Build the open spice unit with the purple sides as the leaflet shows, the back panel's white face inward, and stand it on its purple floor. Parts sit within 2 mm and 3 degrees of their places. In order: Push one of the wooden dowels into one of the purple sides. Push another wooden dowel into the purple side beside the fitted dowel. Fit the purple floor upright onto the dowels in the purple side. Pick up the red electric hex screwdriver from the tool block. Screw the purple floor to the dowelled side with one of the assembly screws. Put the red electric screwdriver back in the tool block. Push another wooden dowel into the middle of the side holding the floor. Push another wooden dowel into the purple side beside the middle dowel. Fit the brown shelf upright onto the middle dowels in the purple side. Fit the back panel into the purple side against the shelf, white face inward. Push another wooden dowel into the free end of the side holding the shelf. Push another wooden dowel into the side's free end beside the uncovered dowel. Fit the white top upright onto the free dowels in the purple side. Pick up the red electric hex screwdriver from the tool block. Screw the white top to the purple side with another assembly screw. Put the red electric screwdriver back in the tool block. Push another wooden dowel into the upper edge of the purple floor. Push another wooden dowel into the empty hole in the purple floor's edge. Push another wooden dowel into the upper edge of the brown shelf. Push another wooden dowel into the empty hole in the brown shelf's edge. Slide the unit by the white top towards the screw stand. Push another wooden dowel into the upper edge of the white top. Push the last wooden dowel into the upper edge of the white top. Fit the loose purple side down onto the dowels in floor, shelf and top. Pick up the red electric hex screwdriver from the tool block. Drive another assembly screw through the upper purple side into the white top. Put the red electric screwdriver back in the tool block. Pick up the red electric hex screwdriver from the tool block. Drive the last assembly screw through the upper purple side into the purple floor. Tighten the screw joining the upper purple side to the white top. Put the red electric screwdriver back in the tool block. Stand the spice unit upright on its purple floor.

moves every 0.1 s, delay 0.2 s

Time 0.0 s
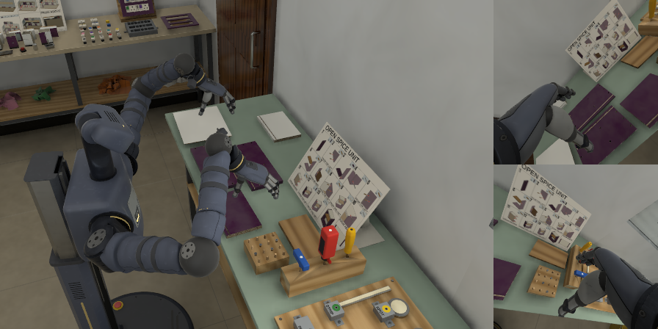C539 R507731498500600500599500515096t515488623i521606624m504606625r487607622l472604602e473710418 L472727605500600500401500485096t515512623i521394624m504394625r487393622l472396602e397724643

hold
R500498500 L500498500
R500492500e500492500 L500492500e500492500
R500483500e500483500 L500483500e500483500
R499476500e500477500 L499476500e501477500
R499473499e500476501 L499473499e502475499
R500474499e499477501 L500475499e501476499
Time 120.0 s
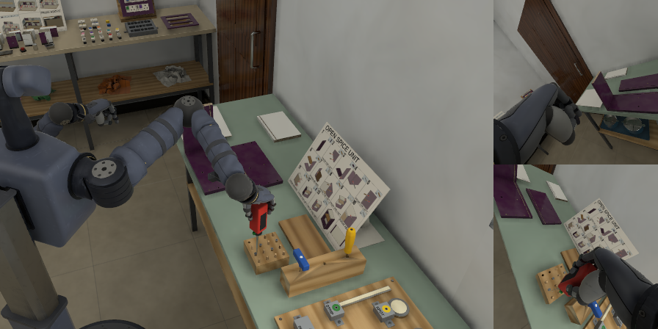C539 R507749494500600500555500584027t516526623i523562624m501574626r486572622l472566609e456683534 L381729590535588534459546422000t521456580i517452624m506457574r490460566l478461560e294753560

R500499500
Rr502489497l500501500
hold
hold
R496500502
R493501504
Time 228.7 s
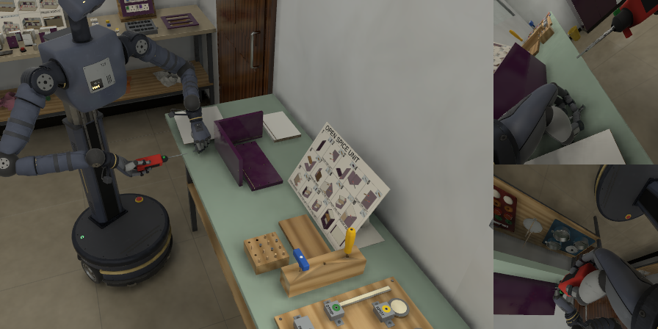C539 R398796609593500536489595528027t516526624i523562624m501574626r488571620l472565609e280761567 L446810653500600499461501592000t520462606i519447608m507455563r490457556l478459551e423760755

Lt500502500i498498500
Lt501503500i500497500
Lt501504500i500496500
Lt499508500i498490500m500501505r500502504l500500503
Lt498505501i498489500m500502507l500501503
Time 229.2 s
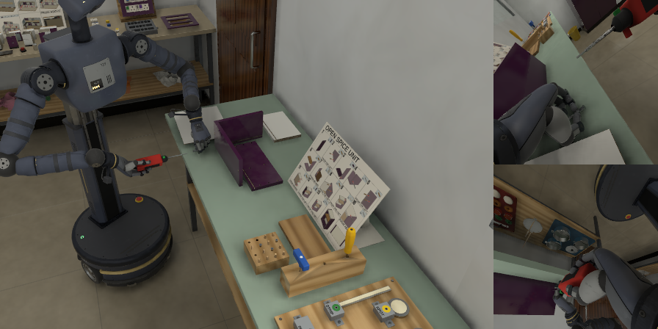C539 R398796609593500536489595528027t516526624i523562624m501574626r488571620l472565609e280761567 L446810653500600499461501592000t520464606i519445607m507455563r490457556l478459551e423760755

Lt498502500i498490500m500502508r500502507l501502506
Lm499500506l500501504
Lt499500500i500499500m499499505r500501506l501501505
L498497500502500497500t499497499i500504499m500499501r500500502l500500502
L496494499503500493500t500496499i501506499m500500497r500499498l501500499
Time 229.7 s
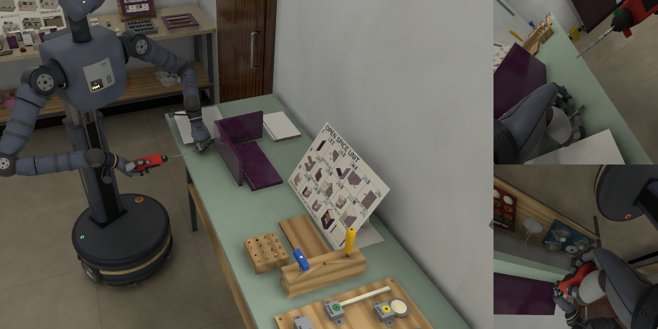C539 R398796609593500536489595528027t516526624i523562624m501574626r488571620l472565609e280761567 L446810653500600499461501592010t519470606i517433607m507457571r490459561l479460556e423760755

L494495497505500488500r500500497
L494498497506500485500m500500497r500500497l501500498
L496499498504500490500t500503501i500499501m500500504r500501503l500501503
Lt499504501m500501503r500501503l500501502
L500502501m500500503r500500502
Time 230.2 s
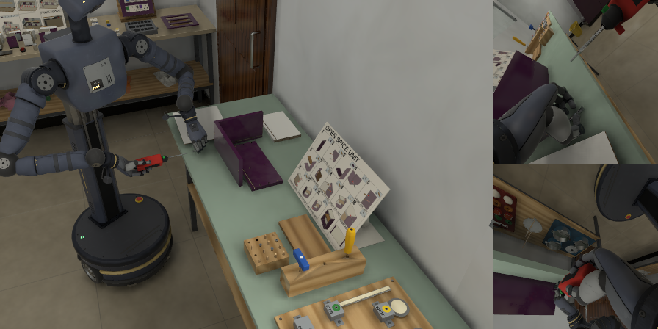C539 R398796609593500536489595528027t516526624i523562624m501574626r488571620l472565609e280761567 L445809652516599506461500592004t518466605i518438606m506457570r490460562l479460556e422764752

L500504501500500500500m500499501r500500502l500500501
L499506500m500499501
Rt503544478l500501500 L499505500
L500503500
Li499500501
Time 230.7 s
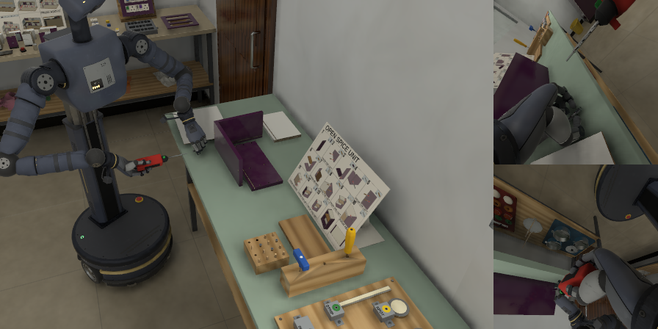C539 R398796609593500536489595528027t516526624i523562624m501574626r488571620l472565609e280761567 L444810652519598508461500592008t517470606i518436607m506456574r491460566l479461559e421765751

hold
Rl500499500 Lt501496501i500503502
R500499500 L500503501i500504501
Lt500496500
Lt500497500i501505501
hold
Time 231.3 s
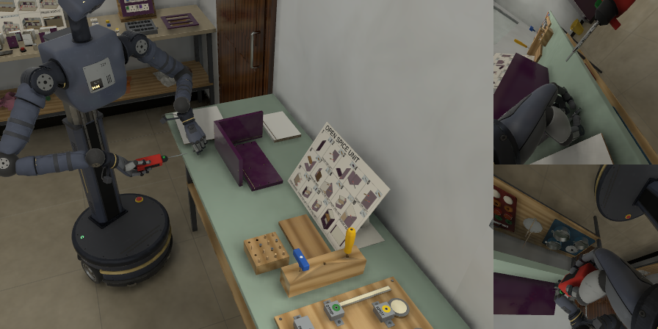C539 R398796609593500536489595528027t515526624i523562624m501574626r488571620l472566609e280761567 L445810652519598507461501592005t518467607i518438607m506456574r491460566l479461560e421765751

Lt500498500i500504501
L499504502t500498500i500505500
Lt500498500
Lt500498500i500505500
Lt500502500i500500501
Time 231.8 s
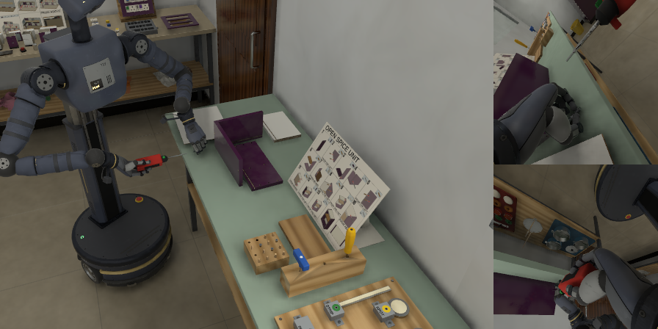C539 R398796609593500536489595528027t515526624i523562624m501574626r488571620l472566609e280761567 L445810652519598507461501592000t517464606i518443607m506456574r491460566l479461560e421766751

Lt500500499i500502499m500500499r500499499l500499499
Lt501498498i501503498m500500497r500500497l501500497
hold
Lm500500497r500500497l501500497
Li500503500m500500497r500500497l500500497
